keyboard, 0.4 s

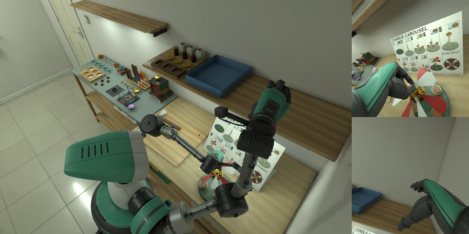R 226 422 480, 18 64 75, 58 -68 45, 96, tips 15 -12 123, 21 106 124, 4 106 125, -13 107 122, -28 104 102. L 140 903 549, 15 99 1, -25 5 -97, 0, tips 15 -38 124, 17 -53 125, 6 -44 66, -10 -41 59, -22 -40 54. Base. Camera 1133, -6 70 71, 100 9 0

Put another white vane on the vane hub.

L> d3 f13 s8 e1
